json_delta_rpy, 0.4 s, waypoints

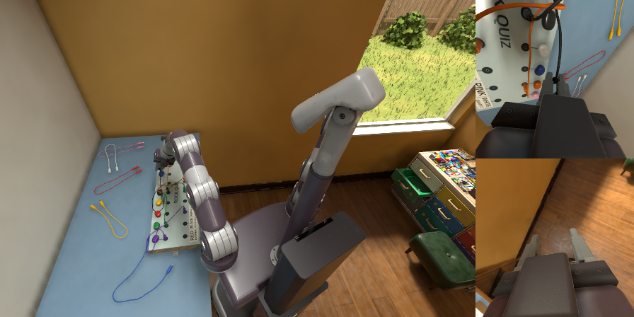R 235 -517 259, 26 -48 -84, -95 -28 -13, 60. L 632 246 148, 28 38 -88, 24 86 45, 11. Base. Camera -250 337 1043, 60 -38 -70, -50 -87 5

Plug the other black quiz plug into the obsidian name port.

{"right": {"position": {"x": 0.3, "y": 0.5, "z": 0.2}, "rotation": {"roll": 0.1, "pitch": 0.0, "yaw": 0.0}}, "left": {"position": {"x": -99.2, "y": -12.3, "z": 20.0}, "rotation": {"roll": 13.7, "pitch": 21.6, "yaw": -20.8}, "grip": 0.01}, "base": {"forward": -0.1, "left": 0.0, "turn_left": 0.0}}
